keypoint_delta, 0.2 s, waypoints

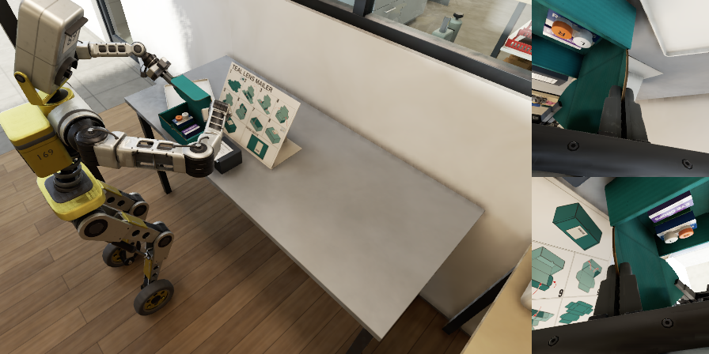R -208 848 1108, -22 67 72, -95 1 -30, 2. L -414 848 1340, 70 66 -27, 37 -1 93, 2. Base. Camera 1791, 0 74 67, 100 0 0

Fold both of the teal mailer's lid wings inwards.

R476501495527500501535500510 L493501479503500524512500531 B500500500
